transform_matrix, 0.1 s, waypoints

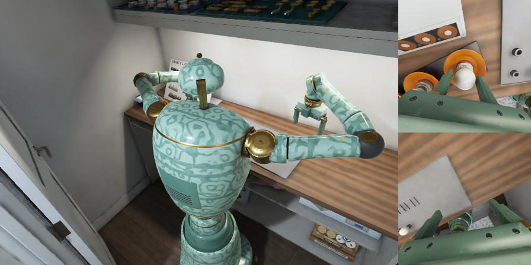R 370 -336 1087, -2 0 -100, -39 -92 1, 110. L 490 364 948, -1 0 -100, -54 -84 0, 53. Base. Camera -541 -443 1772, 62 48 -63, 54 -83 -10
right matrix: 0.920 -0.391 -0.019 0.370 -0.391 -0.920 -0.002 -0.336 -0.017 0.009 -1.000 1.087; gripper: 0.110
left matrix: 0.839 -0.544 -0.006 0.490 -0.544 -0.839 -0.001 0.364 -0.004 0.004 -1.000 0.948; gripper: 0.053
base: 0.000 0.000 0.000

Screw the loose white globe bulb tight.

right matrix: 0.920 -0.391 -0.019 0.371 -0.391 -0.920 -0.001 -0.335 -0.017 0.009 -1.000 1.087
left matrix: 0.995 0.098 -0.003 0.490 0.097 -0.995 -0.006 0.364 -0.004 0.006 -1.000 0.949
base: 0.000 0.000 0.001
